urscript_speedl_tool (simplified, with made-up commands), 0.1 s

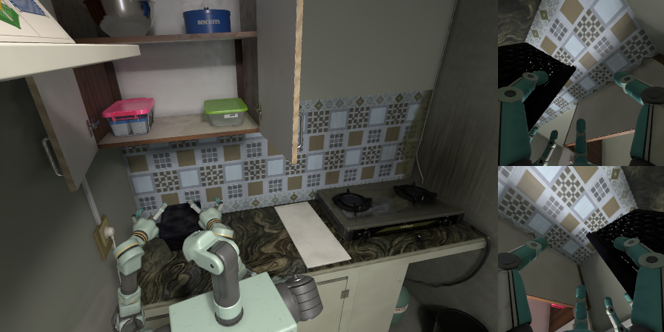R -222 623 915, -42 7 91, -87 26 -42, 110, tips 0 -63 146, 55 31 147, -54 32 146. L -413 623 875, 4 8 100, -96 -26 6, 110, tips 0 63 147, 55 -31 147, -54 -31 146. Base. Camera 1864, -2 43 90, 100 4 0

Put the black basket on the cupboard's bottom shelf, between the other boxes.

right: speedl(in_tool([-0.090, -0.024, -0.004, 0.00, 0.00, 0.00]), a=5)
right: rq_move(52)
right: set_thumb([0.000, 0.000, 0.000])
right: set_index([0.000, 0.000, 0.000])
right: set_middle([0.000, 0.000, 0.000])
left: speedl(in_tool([-0.089, 0.026, -0.008, 0.00, 0.00, 0.00]), a=5)
left: rq_move(53)
left: set_thumb([0.000, 0.000, 0.000])
left: set_index([0.000, 0.000, 0.000])
left: set_middle([0.000, 0.000, 0.000])
set_base([0.000, 0.000, 0.00])
